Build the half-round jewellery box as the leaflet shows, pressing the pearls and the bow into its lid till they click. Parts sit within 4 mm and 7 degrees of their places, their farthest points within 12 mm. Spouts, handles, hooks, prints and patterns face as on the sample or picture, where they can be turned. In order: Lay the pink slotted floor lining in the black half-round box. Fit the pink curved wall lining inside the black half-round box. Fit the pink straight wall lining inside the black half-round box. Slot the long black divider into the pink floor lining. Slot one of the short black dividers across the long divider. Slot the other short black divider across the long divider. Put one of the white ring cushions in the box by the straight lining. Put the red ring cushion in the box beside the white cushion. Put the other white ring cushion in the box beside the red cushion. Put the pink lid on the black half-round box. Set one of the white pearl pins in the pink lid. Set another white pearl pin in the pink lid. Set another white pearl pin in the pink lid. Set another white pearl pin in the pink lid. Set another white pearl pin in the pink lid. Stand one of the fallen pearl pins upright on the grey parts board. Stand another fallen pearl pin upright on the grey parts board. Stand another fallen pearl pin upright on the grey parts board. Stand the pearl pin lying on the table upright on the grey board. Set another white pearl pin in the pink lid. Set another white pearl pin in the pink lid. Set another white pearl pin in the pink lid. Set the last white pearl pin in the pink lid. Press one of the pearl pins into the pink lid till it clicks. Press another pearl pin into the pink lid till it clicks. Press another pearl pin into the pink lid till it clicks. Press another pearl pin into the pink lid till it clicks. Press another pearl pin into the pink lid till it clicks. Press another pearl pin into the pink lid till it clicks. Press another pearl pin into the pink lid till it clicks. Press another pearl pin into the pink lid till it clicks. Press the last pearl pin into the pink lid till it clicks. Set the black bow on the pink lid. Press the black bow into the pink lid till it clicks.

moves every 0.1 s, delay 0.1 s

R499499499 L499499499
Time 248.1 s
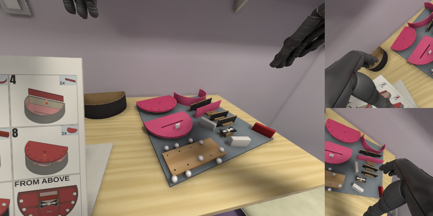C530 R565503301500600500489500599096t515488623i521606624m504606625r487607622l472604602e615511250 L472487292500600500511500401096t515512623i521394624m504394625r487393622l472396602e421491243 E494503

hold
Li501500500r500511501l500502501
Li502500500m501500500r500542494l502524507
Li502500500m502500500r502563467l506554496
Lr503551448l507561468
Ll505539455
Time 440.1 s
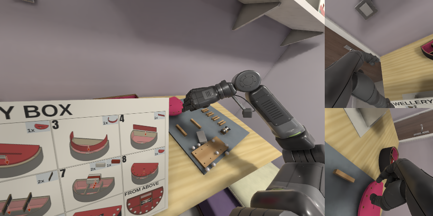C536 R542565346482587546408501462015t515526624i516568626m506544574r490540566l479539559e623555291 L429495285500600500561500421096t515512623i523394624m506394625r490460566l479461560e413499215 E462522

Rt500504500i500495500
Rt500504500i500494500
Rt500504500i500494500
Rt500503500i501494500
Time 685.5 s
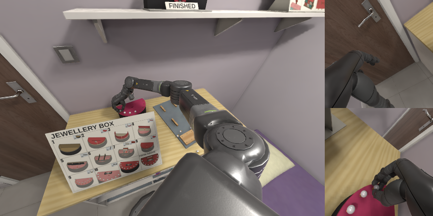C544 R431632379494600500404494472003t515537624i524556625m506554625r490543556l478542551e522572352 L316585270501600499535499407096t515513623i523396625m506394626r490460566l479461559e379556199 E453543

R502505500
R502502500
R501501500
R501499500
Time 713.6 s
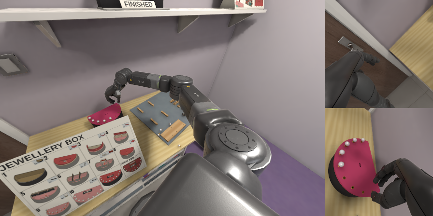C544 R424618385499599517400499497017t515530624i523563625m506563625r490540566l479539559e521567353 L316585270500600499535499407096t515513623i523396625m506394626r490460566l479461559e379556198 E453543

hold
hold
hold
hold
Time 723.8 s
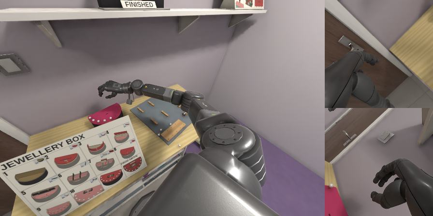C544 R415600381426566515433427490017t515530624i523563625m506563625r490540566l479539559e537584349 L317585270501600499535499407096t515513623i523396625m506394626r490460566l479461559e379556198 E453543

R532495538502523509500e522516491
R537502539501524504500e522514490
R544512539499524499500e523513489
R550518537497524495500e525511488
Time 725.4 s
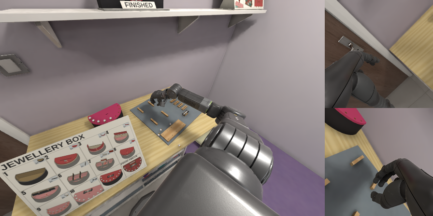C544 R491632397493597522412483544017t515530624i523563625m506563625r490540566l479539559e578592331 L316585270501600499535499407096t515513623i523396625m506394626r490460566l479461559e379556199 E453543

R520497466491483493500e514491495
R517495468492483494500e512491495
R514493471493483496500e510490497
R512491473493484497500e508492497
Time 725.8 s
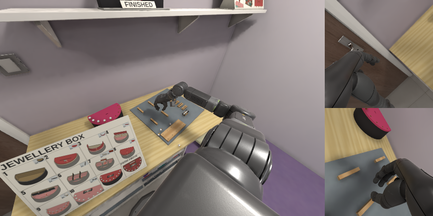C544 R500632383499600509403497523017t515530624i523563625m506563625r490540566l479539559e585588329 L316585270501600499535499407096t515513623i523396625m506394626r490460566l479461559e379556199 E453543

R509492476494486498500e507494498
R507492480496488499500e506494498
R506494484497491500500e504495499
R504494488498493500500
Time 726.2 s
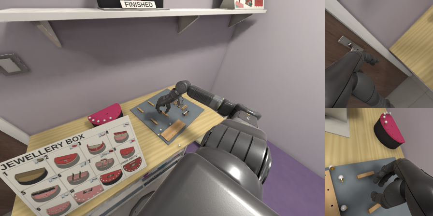C544 R503629374500600502400500504017t515530624i523563625m506563625r490540566l479539559e588585328 L316585270501600499535499407096t515513623i523396625m506394626r490460566l479461559e379556199 E453543

R503496493498496500500
R501498496499498500500
hold
hold
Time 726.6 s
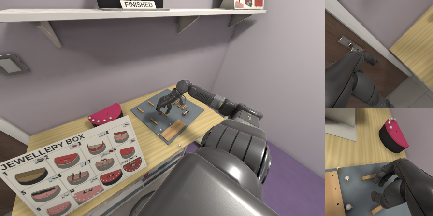C544 R504628371500600500400500498017t515530624i523563625m506563625r490540566l479539559e589584327 L316585270501600499535499407096t515513623i523396625m506394626r490460566l479461559e379556199 E453543

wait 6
Rt500499500i500502501
Rt500490502i500513503m499493494
Rt500475502i497528502m499482476
Rt500464500i493536499m500481460
Rt500467497i493529496m501491462
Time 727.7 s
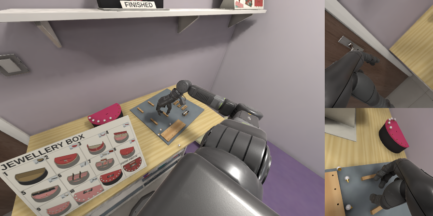C544 R504628372500600500400500498029t515520626i523576628m505554617r490540566l479539559e589584327 L316585270501600499536499407096t515513623i523396625m506394626r490460566l479461559e379556199 E453543

Ri494516496m501498478
Rm501499491
Ri499502499m500500494
hold
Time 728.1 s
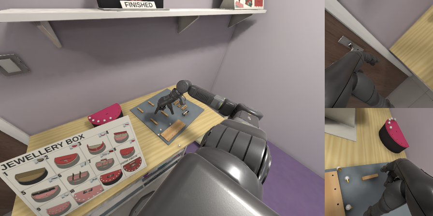C544 R504628372500600500400500498070t515489623i515605624m506543579r490540566l479539559e589584327 L316585270501600499536499407096t515513623i523396625m506394626r490460566l479461559e379556199 E453543

Rt500506502i500498501
R501501499500496500500t500512501i500494501
R504505498500492500500t500515501i500489501
R507509496500487500500t500511500i500487500
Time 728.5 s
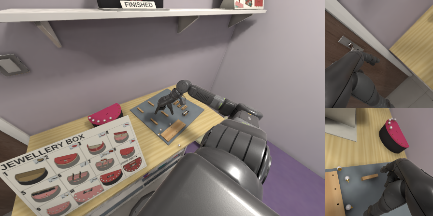C544 R504628372500600500400500497064t515493625i515601625m506544575r490540566l479539559e588584327 L316585270501600499535499407096t515513623i523396625m506394626r490460566l479461559e379556199 E453543

R510512495500483500500t500510500i500489500
R511513495500481500500t500512500i500490500
R512514495500481500500t500512500i500488500
R512514495500480500500t500510500i500489500
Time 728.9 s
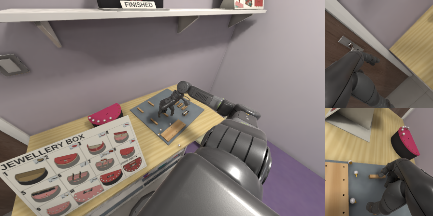C544 R508633370500600500403500475041t515509625i515586626m506544574r490540566l479539559e587586328 L316585270501600499535499407096t515513623i523396625m506394626r490460566l479461559e379556199 E453543

R512514495500480500500t500509500i500489500
R512514495500480500500t500509500i500488500
R511514495500481500500t500509500i500492500
R509511496500484500500t500509500i500493500
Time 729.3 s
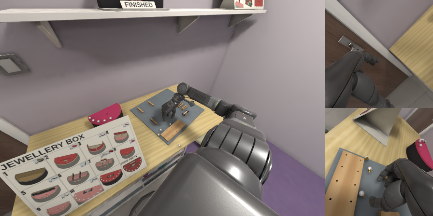C544 R513639368500600500414500449022t515521625i515572626m506544574r490540566l479539559e585587329 L316585270501600499535499407096t515513623i523396625m506394626r490460566l479461559e379556199 E453543

R507508497500488500500t500504500
R504504498500493500500t500503499i500495499
Rt500501500i500499500
Rt500501500
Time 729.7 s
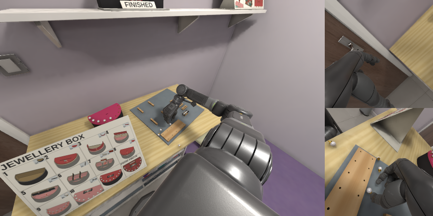C544 R515643368499600500424499434011t515528625i515565626m506544574r490540566l479539559e583588330 L316585270501600499535499407096t515513623i523396625m506394626r490460566l479461559e379556199 E453543

hold
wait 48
R501504499
R501509498
R501512498
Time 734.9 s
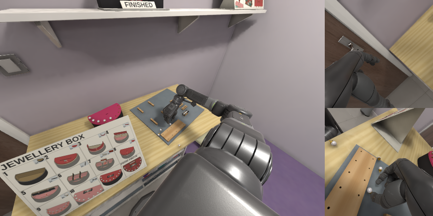C544 R516644368500600500425500434010t515529625i515565626m506544574r490540566l479539559e582589330 L316585270501600499535499407096t515513623i523396625m506394626r490460566l479461559e379556199 E453543

R500512499
R500510499501501499500
R500507499
R500503499500500500500
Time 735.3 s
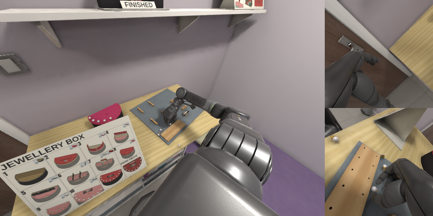C544 R516649367500600500424500435010t515529625i515565626m506544574r490540566l479539559e582591329 L316585270501600499535499407096t515513623i523396625m506394626r490460566l479461559e379556199 E453543

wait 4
Ri499500499
hold
hold
hold
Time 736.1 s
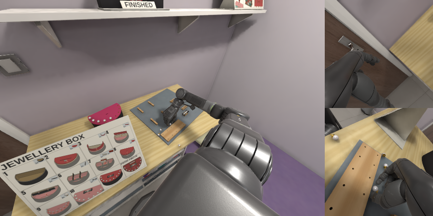C544 R516650367500600500424500435010t515529625i515564625m506544574r490540566l479539559e581591329 L316585270501600499535499407096t515513623i523396625m506394626r490460566l479461559e379556199 E453543

hold
Ri500500501
hold
Rt500501500i500501501
R501500499t500505500i501496500
Rt500505499i500495499m500500499
R502500499t500507498i501492498m500500497r500500497l500500498
Rt500506498i501493498
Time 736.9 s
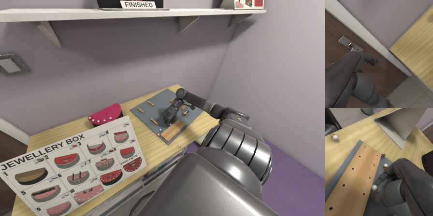C544 R516650367500600500424500435005t515533624i516562626m506544574r490540566l479539559e581591329 L316585270501600499535499407096t515513623i523396625m506394626r490460566l479461559e379556199 E453543

Rt500504499m500500497r500500497l500500497
Ri500497499m500500497r500500497
Rt500502500m500500497r500501498l501501498
Rm500500497l500501498
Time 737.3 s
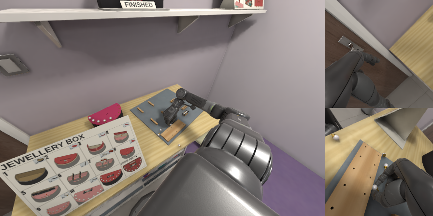C544 R516650367500600500424500435002t515534624i516559625m506544571r490540562l479539556e581591329 L316585270501600499535499407096t515513623i523396625m506394626r490460566l479461559e379556199 E453543

Rt501503499r500501499
Rm500500499
hold
hold
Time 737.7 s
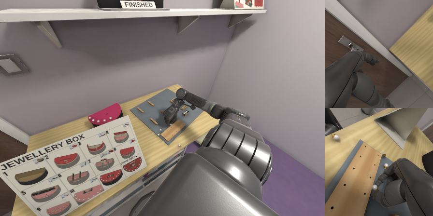C544 R516650367500600500424500435002t515534624i516559625m506544568r490541561l478540554e581591329 L316585270501600499535499407096t515513623i523396625m506394626r490460566l479461559e379556199 E453543

hold
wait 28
R498499501
R496498503500501500500
R494498505500507500500
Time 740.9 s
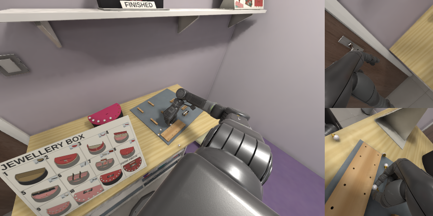C544 R516650367500600500424500435002t515534624i516559625m506544568r490541560l478540554e581591329 L316585270501600499535499407096t515513623i523396625m506394626r490460566l479461559e379556199 E453543

R494498505501513500500
R495498503501517500500
R497498502500518500500
R497499502500520500500
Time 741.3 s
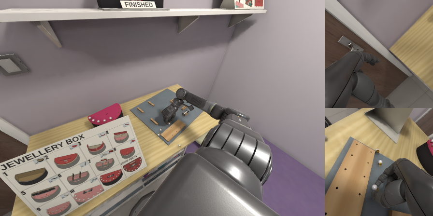C544 R513650370500600500414500450002t515534624i516559625m506544568r490541560l478540554e583592328 L316585270501600499535499407096t515513623i523396625m506394626r490460566l479461559e379556199 E453543

R497499502500520500500e511497492
R496499502500520500500
R496498502501520500500
R496499502501520500500
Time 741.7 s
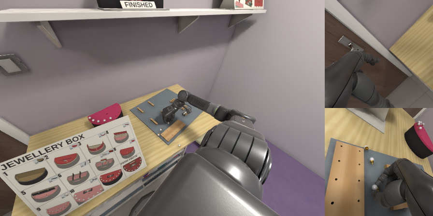C544 R512650371501600500403501476002t515534624i516559625m506544568r490541560l478540554e587591324 L316585270501600499535499407096t515513623i523396625m506394626r490460566l479461559e379556199 E453543

R497499502500519500500
R497499502500517501500
R497499502500515501500
R498499500500509500500
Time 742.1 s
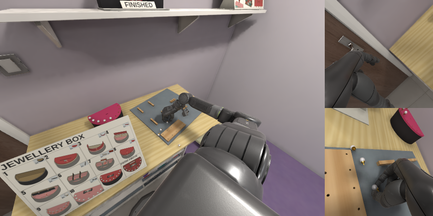C544 R511650372500600500400500499002t515534624i516559625m506544568r490541560l478540554e589592322 L316585270501600499535499407096t515513623i523396625m506394626r490460566l479461559e379556199 E453543

hold
hold
hold
hold
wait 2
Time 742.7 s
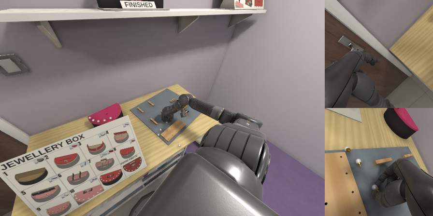C544 R510650372500600500400500507002t515534624i516559625m506544568r490541560l478540554e590592321 L316585270501600499535499407096t515513623i523396625m506394626r490460566l479461559e379556199 E453543

hold
hold
R500500500
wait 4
Rt500502500i500499500
Rt500501500i500499500
Rt500499500i500501500
